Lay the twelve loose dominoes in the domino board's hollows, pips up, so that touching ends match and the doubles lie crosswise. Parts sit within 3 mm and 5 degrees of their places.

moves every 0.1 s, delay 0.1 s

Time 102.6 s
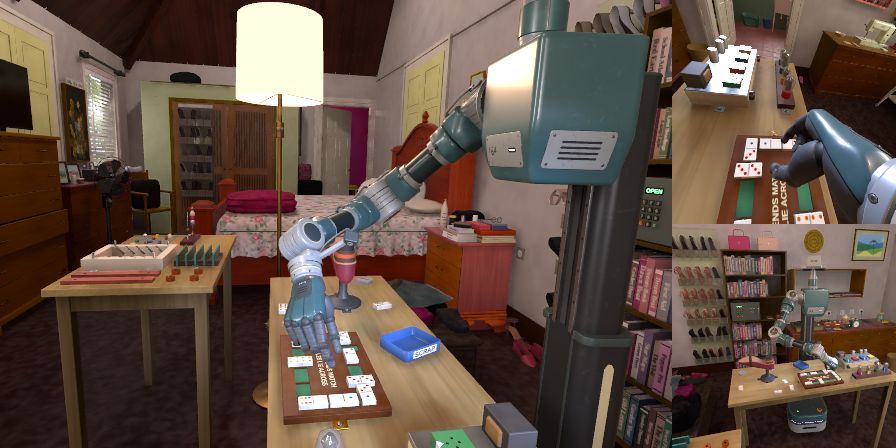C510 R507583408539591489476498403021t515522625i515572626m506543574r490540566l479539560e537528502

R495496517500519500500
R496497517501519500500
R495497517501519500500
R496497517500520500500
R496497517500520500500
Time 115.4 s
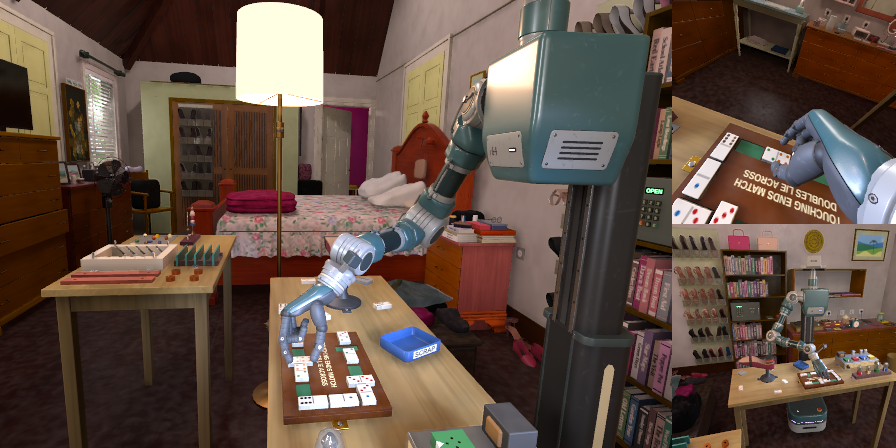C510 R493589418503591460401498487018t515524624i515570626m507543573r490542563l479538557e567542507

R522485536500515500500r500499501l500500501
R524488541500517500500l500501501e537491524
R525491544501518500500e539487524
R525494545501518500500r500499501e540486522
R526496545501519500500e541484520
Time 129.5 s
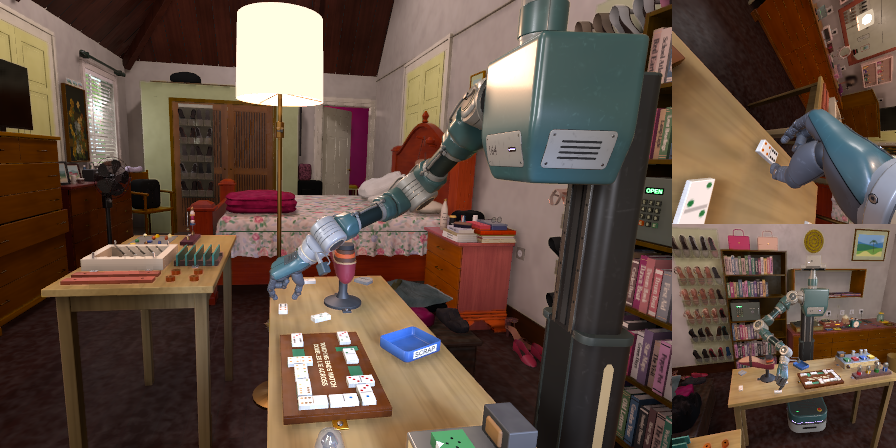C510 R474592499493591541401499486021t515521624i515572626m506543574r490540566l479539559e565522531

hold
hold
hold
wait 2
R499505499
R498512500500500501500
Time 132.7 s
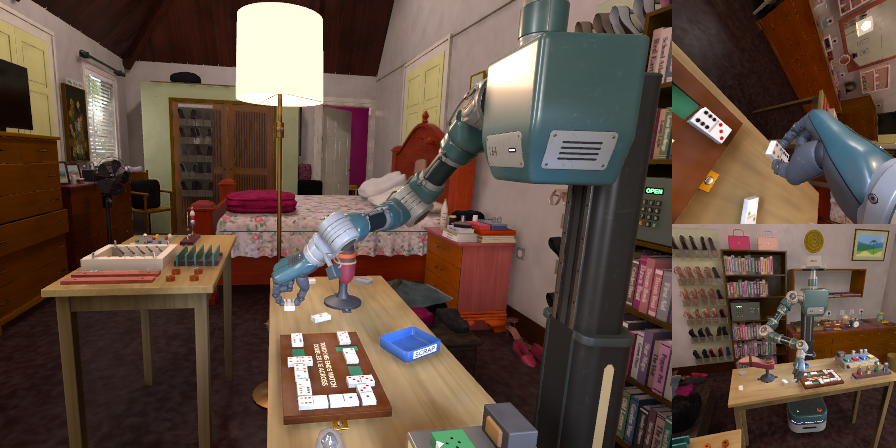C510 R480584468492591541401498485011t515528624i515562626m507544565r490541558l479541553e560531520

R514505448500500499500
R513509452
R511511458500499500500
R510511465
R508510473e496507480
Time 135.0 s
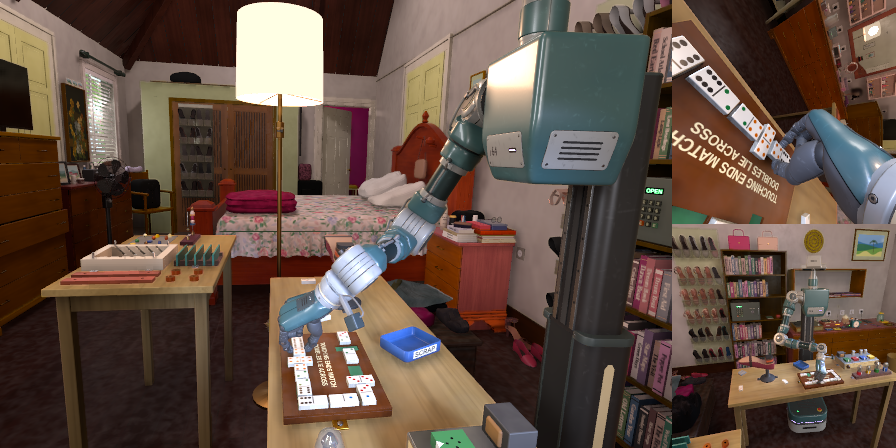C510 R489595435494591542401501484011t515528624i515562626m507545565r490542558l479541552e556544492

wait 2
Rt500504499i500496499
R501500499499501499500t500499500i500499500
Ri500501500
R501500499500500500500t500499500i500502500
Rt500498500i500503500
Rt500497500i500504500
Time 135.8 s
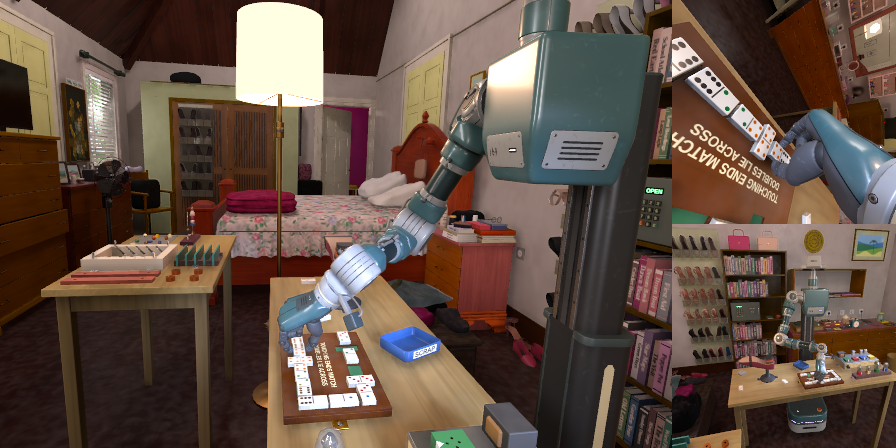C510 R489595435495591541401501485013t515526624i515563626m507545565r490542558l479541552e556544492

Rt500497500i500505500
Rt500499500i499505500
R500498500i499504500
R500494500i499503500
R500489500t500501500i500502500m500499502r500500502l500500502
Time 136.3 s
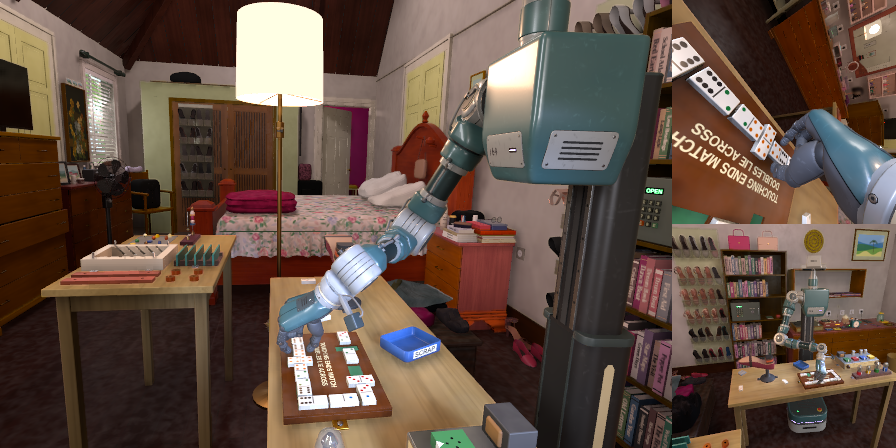C510 R489595435495591541401501484018t515523624i515569625m507544565r490542558l479541552e556544492

R501484501500501500500i501500500m500499505r500499504l500500503
R500482509500503500500t500498500i500503500m500499507l500499503
R500482521500508500500i500502500m500500506r500500504l500500503
R499483534500512500500i500502500m499500505l500500502
R498484544500516500500m499500502r500500502l500500502e503492521
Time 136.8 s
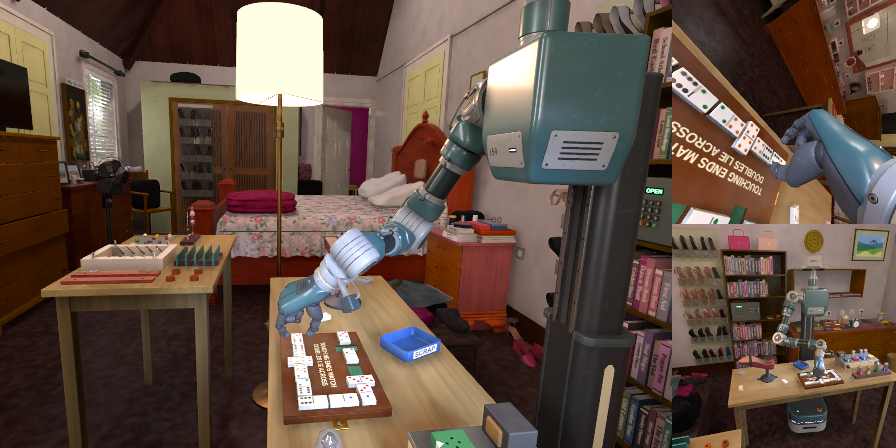C510 R489587439497591541401501490020t515523624i515572625m507543571r490541562l478540556e555543495

R497486550501518501500m500500502r500500502e504491523
R497488553501519501500e506492522
R498491553501519500500r500499502l500499501e508492521
R498493554501519500500e507491520
R497495554501520500500e507491519
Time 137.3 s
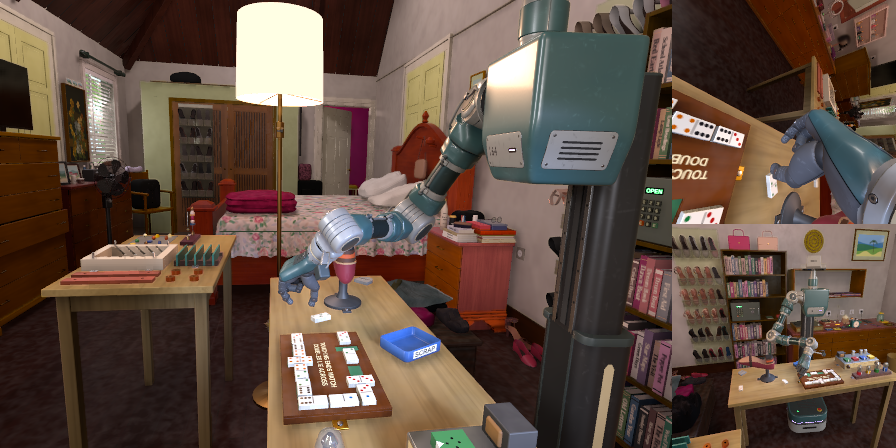C510 R487581466510591540403501522021t515522624i515573625m507543574r490541565l478540558e559539507

R497496555501520501500l501500501e506491518
R498497555501519501500
R498499554500519500500l501500501
R498501554500519500500
R498502554501520501500
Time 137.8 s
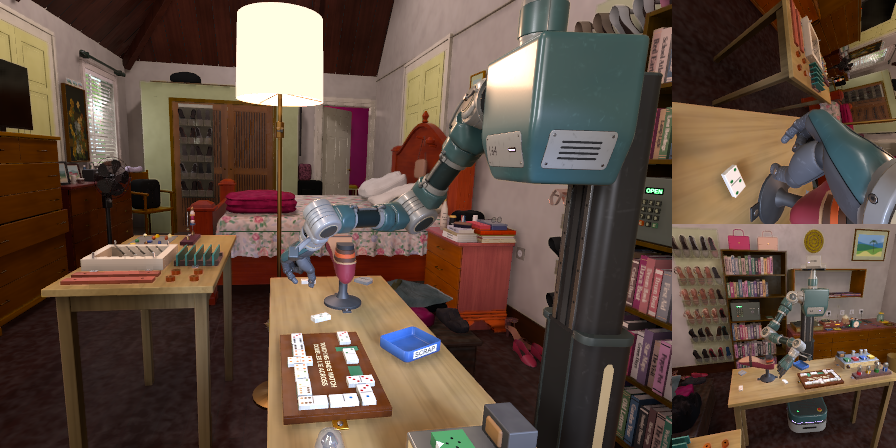C510 R486580496523591534417501556021t515522624i515573625m507543574r490540566l479540559e562535516

R498503554501520501500
R498504555501519500500e497491509
R498506555501519500500e494491508
R498507555501519501500
R499509553501518501500
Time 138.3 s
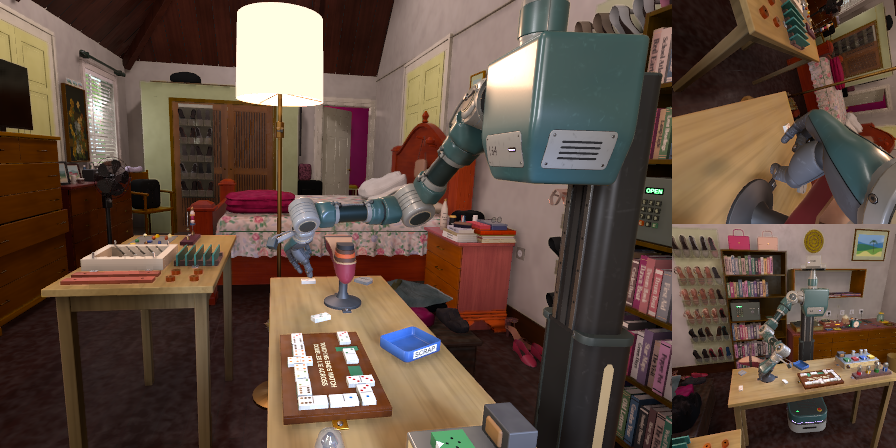C510 R484582526534591524442500582021t515522624i515573625m507543574r490540566l479539560e562531521

R499510550501517500500
R499511544501516500500
R499511537501514501500
R500511530501511501500
R500510524501508500500
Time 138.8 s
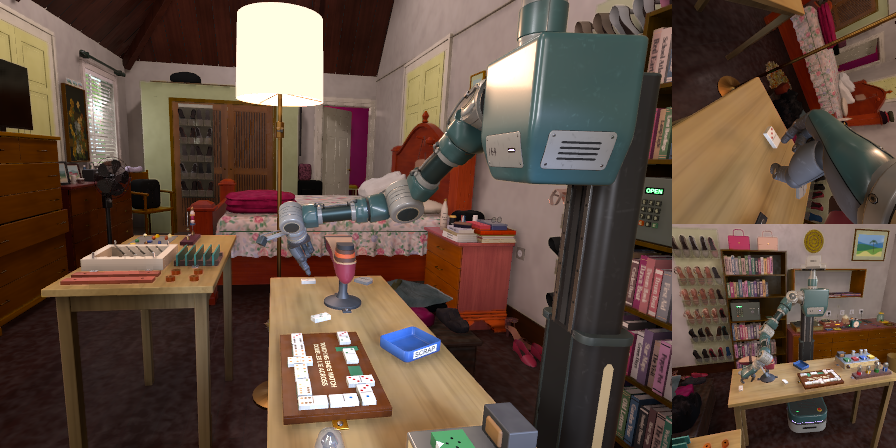C510 R483588551540591513470500596021t515522624i515573625m507543574r490540566l479539560e555528520

R501507517501506500500
R501504510501504500500
R501502505
hold
hold
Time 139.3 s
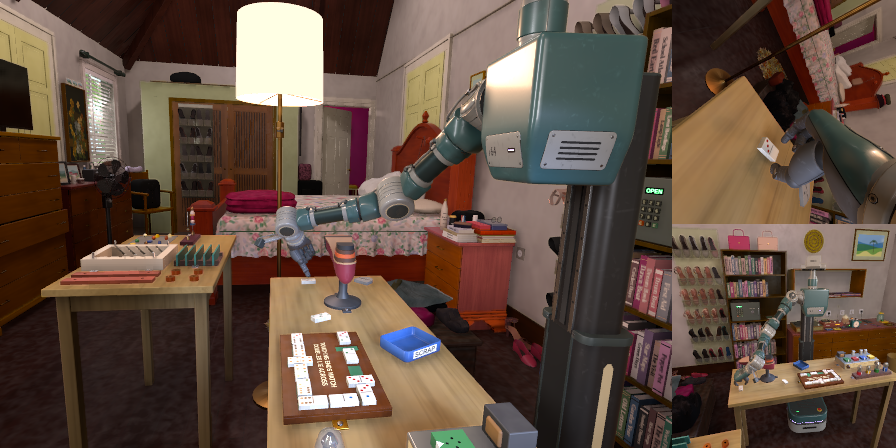C510 R483592560541591509481499598021t515522624i515573625m507543574r490540566l479539560e549526517

hold
hold
hold
hold
hold
hold
R501498499
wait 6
R503505502500501501500
R504512505
R504515505
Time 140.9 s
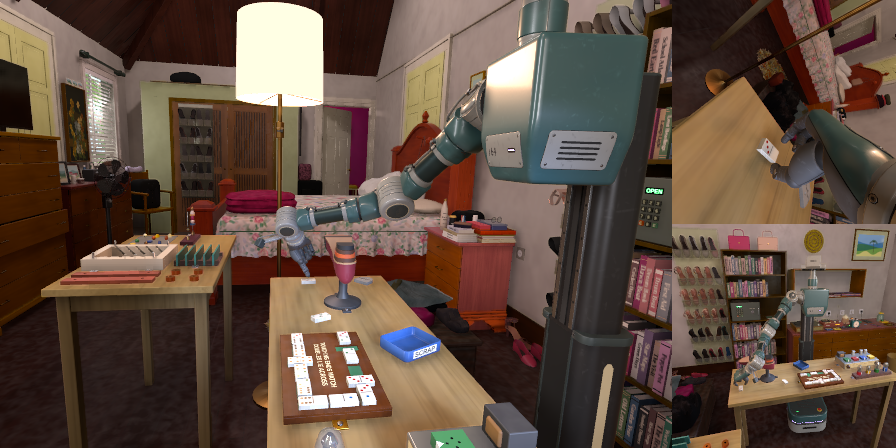C510 R483593561541591509481499598021t515522624i515573625m507543574r490540566l479539560e549526517

R502513502500500501500t501501500i500498500
R502509500t501504499i501496499m500500499r500500499l500500499
R502505499t500502500i500498500m500501500r499500500l500499500
Rt500504500i500496500r500500501
R501499499500500499500r500500501
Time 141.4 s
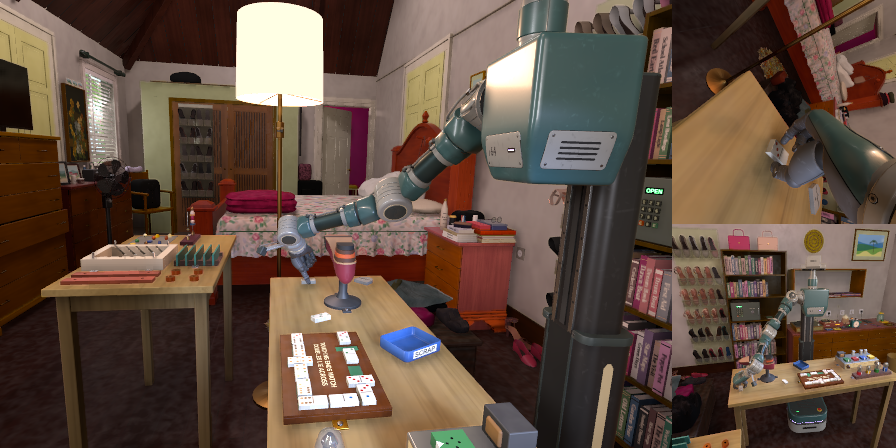C510 R483599562540591509481499598018t515524624i516570625m507543574r490540566l479539559e547527515

Rt500503500i500496500
Rt500503500i500496500
Rt500504500i500496500
Ri500496500
Rt499500500i500499500
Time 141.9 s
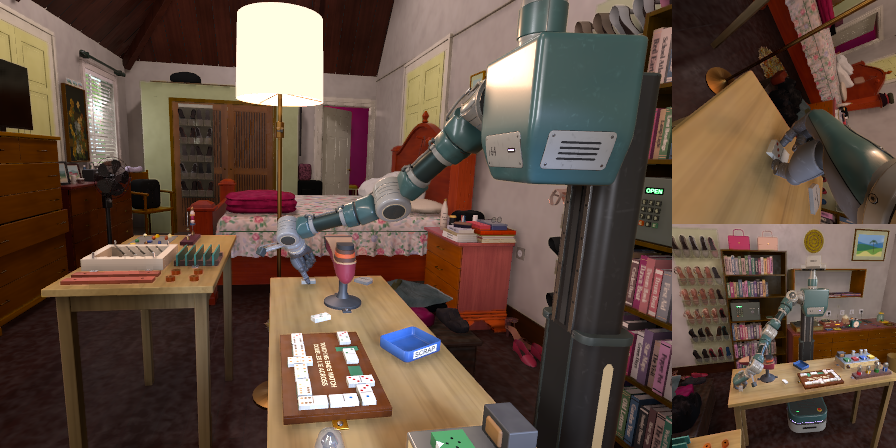C510 R483599562541591509481499598012t515528624i515565625m507544574r490540566l479539560e546526514

R502499499t500504499i500495499m500500499r500500498l500501499
R502498499t501506498i501493498m500500497r500500497l501500497
R501495499t501508498i501492498
R501491499m500500497r500500497l501500497
R502485497m500500497r500500497
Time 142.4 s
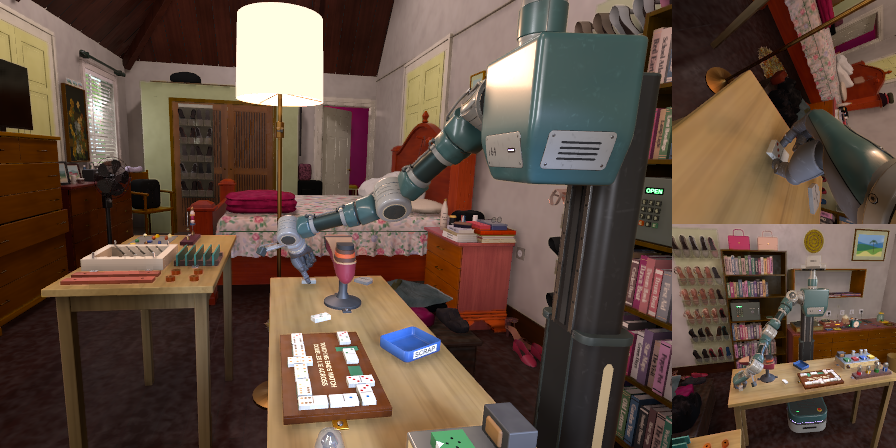C510 R483599563541591509481499598010t515529624i515564625m507544572r490540564l479539557e546526515

R502481493500498500500m500500497r500500497l500500498
R503480483500494500500m500500497r500500497l500500498
R504480471500490500500e522503512
R506481458500487500500m500500497r500501498l500501498e525504512
R507482451500484500500
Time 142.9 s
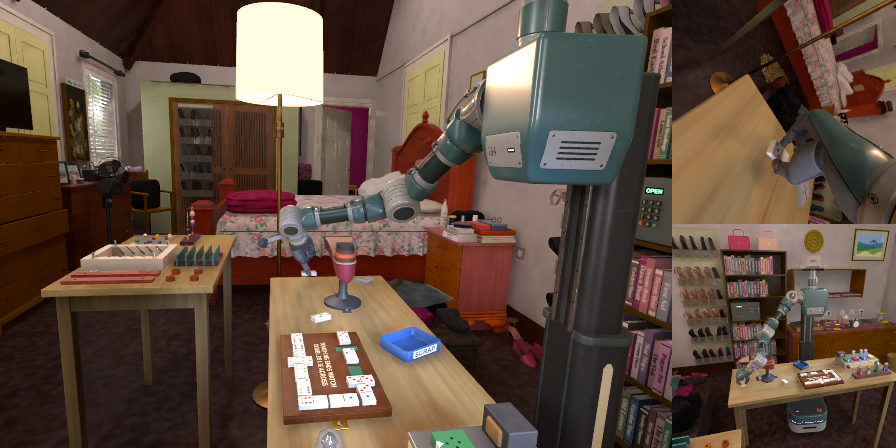C510 R484590556540591512473499596010t515529624i515564625m507544568r490540560l479539554e555528520

R508487446500482500500
R509490445500482500500m500500498r499501499l500501499
R510493445500482500500
R511494445500482500500
R512495444499482500500r500501499e509504499
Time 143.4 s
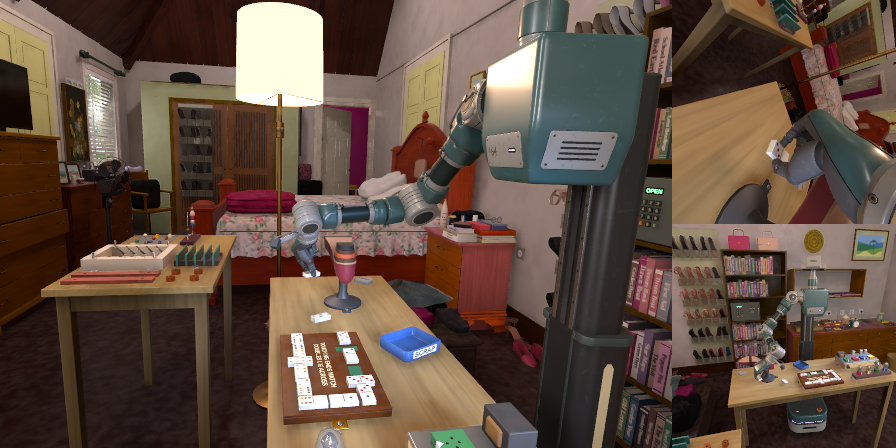C510 R488583529533591525444498583010t515529624i515564625m507544564r490541558l478541552e566531523

R512496445499482500500e507503498
R513498446499482500500e505505496
R514499445500482499500
R514499445500482499500
R514500446500482500500
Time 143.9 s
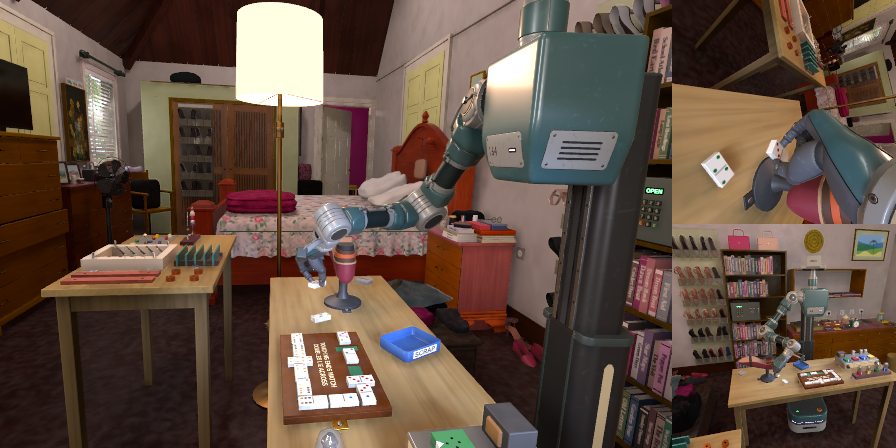C510 R495582500523591534420498560010t515529624i515564625m507544564r490542557l478541552e570534520

R515501446499482500500
R516502446499482500500
R516502446500483500500e497509485
R515503447500484500500e495509483
R515503447500485500500e496510480
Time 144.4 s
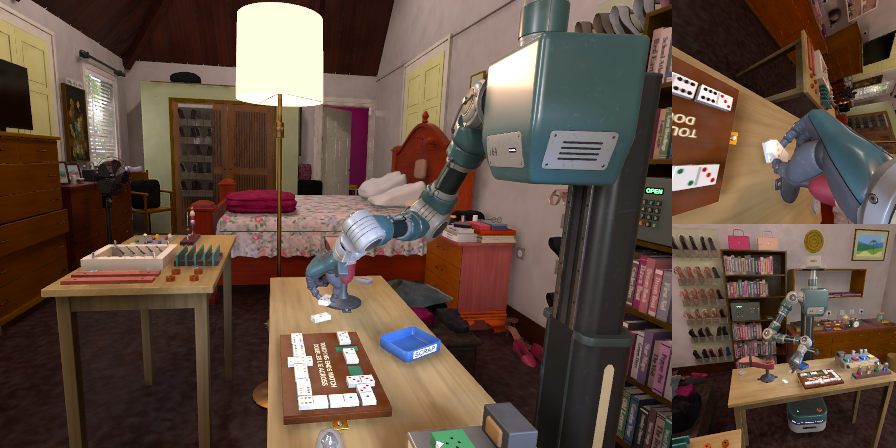C510 R503582471511591539405498530010t515529624i515564625m507544564r490542557l478541552e570540513

R516503446500485500500e496511477
R517503447500485500500e496512476
R517504448500486500500e496511474
R516507451500488500500e497510474
R515510454500489499500e498509474
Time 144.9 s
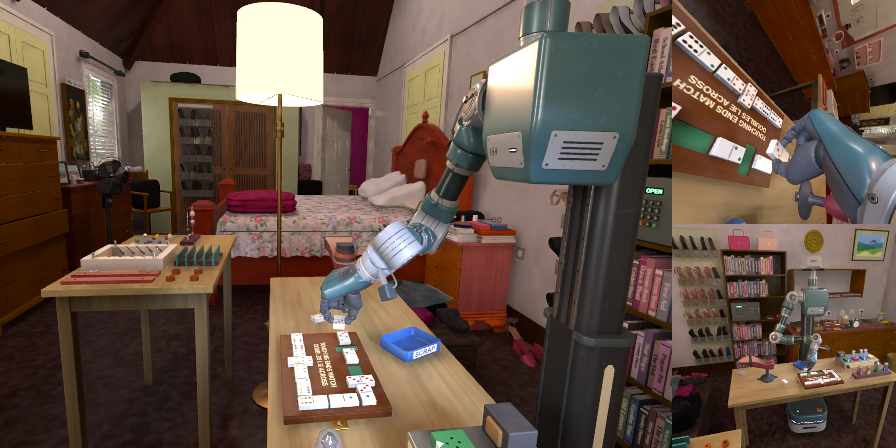C510 R511584443499591541400498503010t515529624i515564625m507544564r490542557l478541552e568546500

R514512461500491499500e500508477
R512512467500493500500e501506481
R510511474500494500500e501504485
R508509480500495500500e501503489
R505506487500497500500
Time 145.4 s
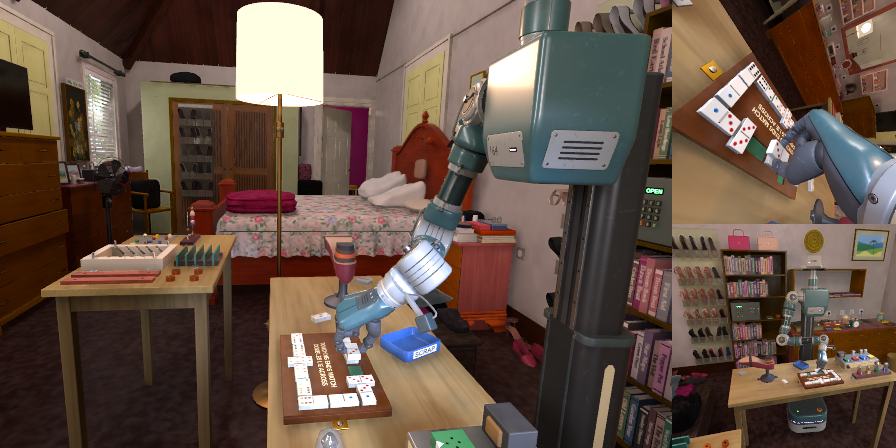C510 R517590423493591541401498487010t515529624i515564625m507544564r490542557l478541552e567550487

R503503492499498500500
R502501496
hold
R501500499
hold
hold
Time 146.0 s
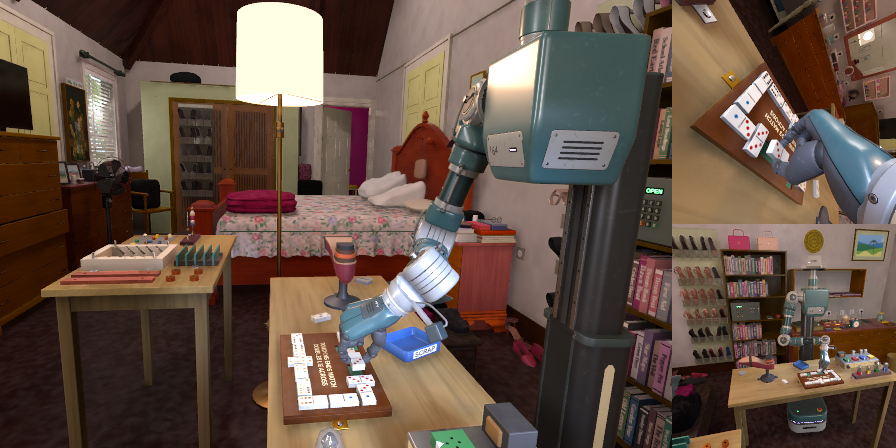C510 R518592420492591540401498483010t515529624i515564625m507544564r490542557l478541552e567550485

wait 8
R501504499501501500500
R501507498502501501500
R502507498
R501506499
R501505499
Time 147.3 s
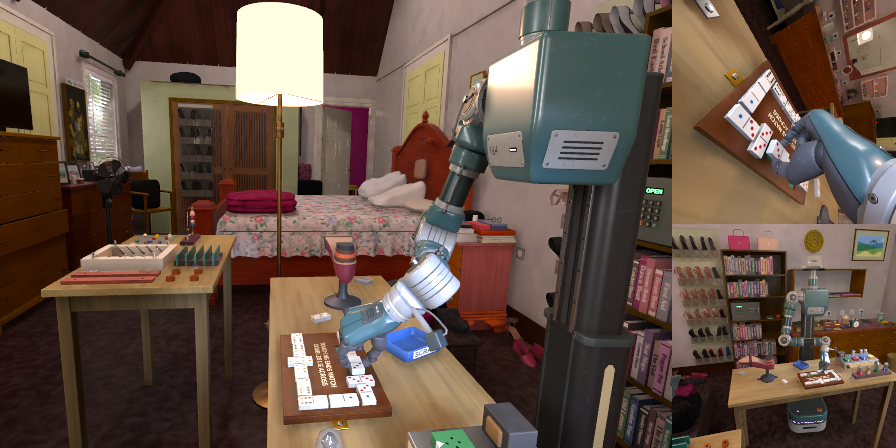C510 R518594419491590542401498484010t515529624i515564625m507544564r490542557l478541552e568551484

R501503499
R501501499
hold
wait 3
Rt500503499i500497499
Rt499500500i500499500
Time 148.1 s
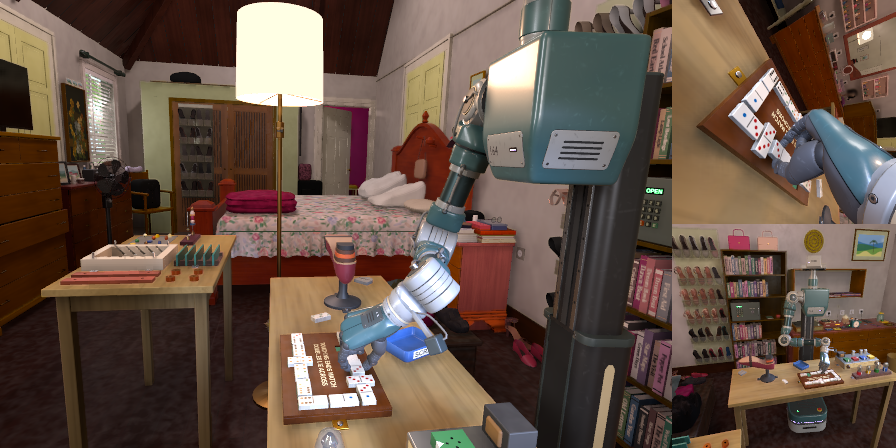C510 R518595419491590542401498484010t515529624i515564625m507544564r490542557l478541552e568551484

Rt500499500i500501500
Rt500498500i500502500
Rt500498500i500503500
Rt500497500i500503500
Ri500503500
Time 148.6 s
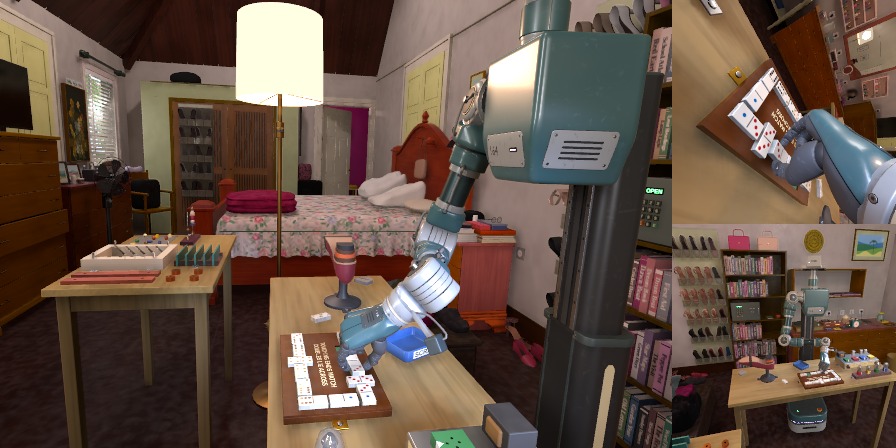C510 R518595419491590542401498484013t515527624i515566625m507544564r490542557l478541552e568551484

hold
R501497499
R501492499
R500487500m500499503r500500502l500500502
R499484503500499500500t501497500i500503500m500500506
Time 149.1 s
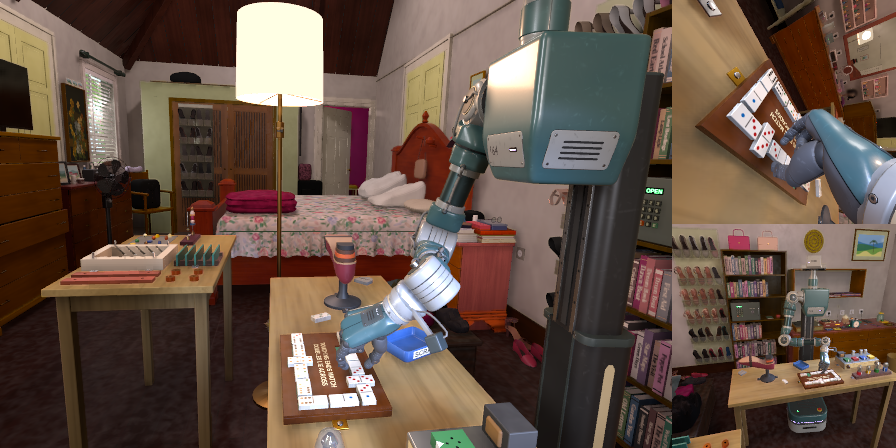C510 R518594419491590542401498484017t514525624i515569625m507544564r490542557l478541552e568551484

R497483513500497500500t501492500i500509500r500498506l501498505
R495484524499495500500t500487500i500514500m499500506r500499505l501499504e495490530
R493486535499494500500t500488500i500512500m499500505r500500504l500500503e495485543
R491487543500492499500t500492500r500500502l500500502
R489489547500491499500m500500502r500500502l500500502
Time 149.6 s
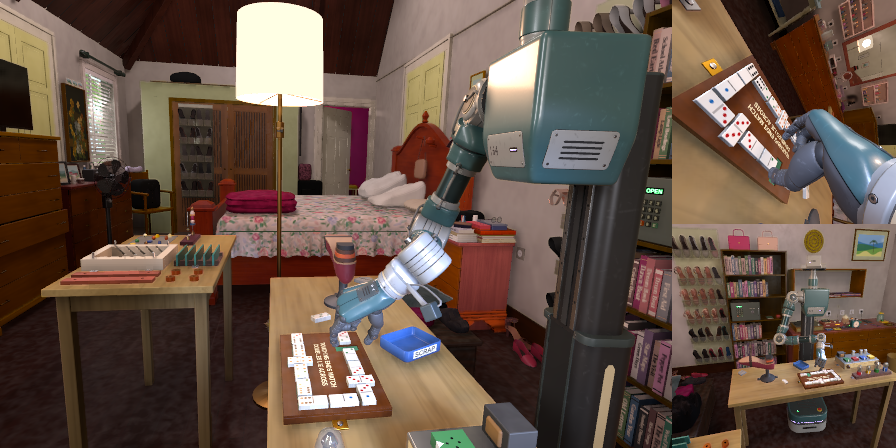C510 R516586429489591540403498478035t515513624i515582625m506544572r490541564l479540557e566547496

R489492548499491500500
R489497549499491500500
R489500549499491500500r500499501e507459552
R489504549499491500500e508456547
R489508548499491500500e510457540
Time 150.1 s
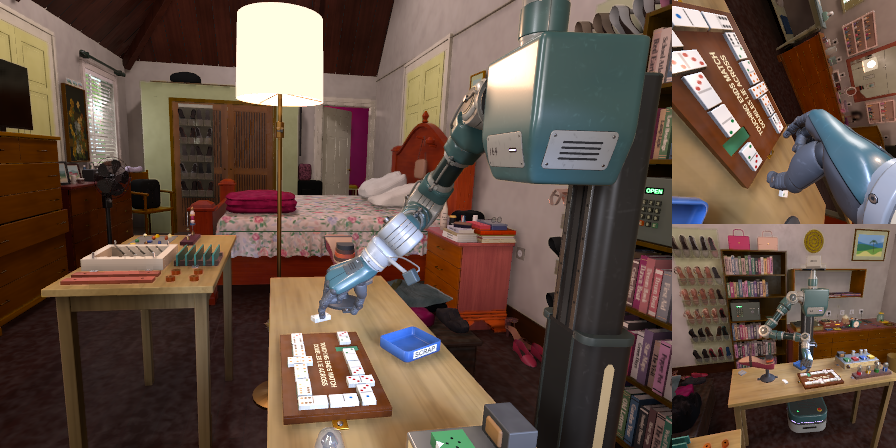C510 R509583455483591537408498462039t515509624i515584625m506544574r490541566l478540559e569530525

R490510544500492499500
R491511540500492500500
R492511534499493500500
R494510529499495500500
R496509522500496500500
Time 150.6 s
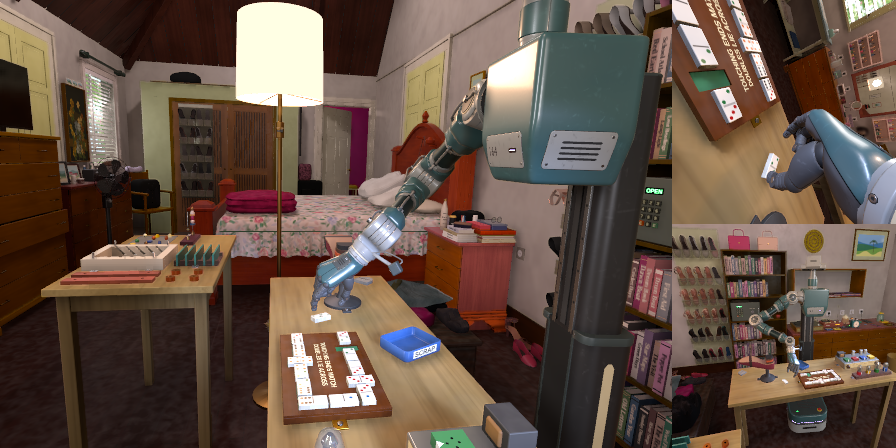C510 R503589478478592533415499448039t515509624i515584625m506544574r490540566l478540559e574511541

R497507517500497500500
R498505511500498500500
R499503506500499500500
R500501502500499500500
hold
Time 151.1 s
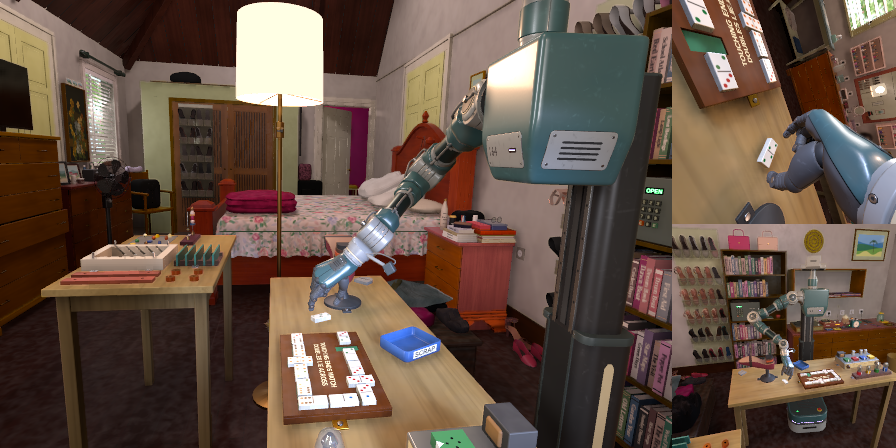C510 R501592487477592532417499444039t515509624i515584625m506544574r490540566l478540559e576507543

hold
hold
hold
R499505498
R497511498
R497514499
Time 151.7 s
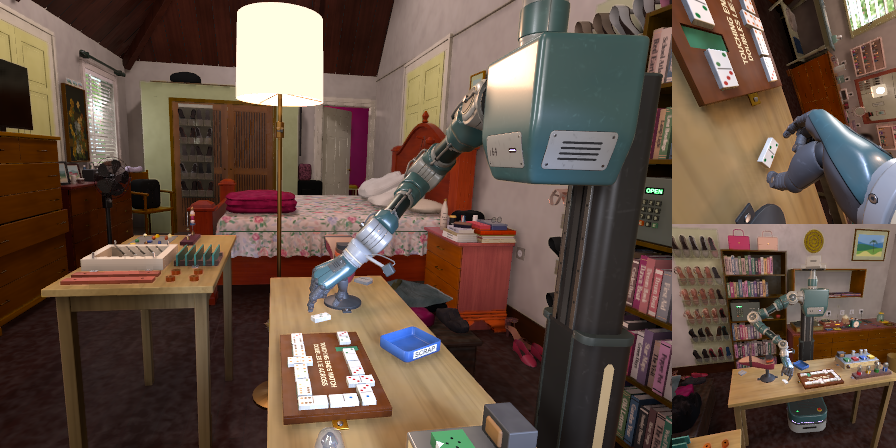C510 R500594487477592532418499443039t515509624i515584625m506544574r490540566l478540559e575507543

R499514499t500501500i500499500
R501510499t500506500i500495500m500500498r500501498l501500499
R501505499t500502500i500498500m501500500r500501500l500499500
Rt500505500i500495500m500500501
Rt500504500i500495500m500500501r500500501
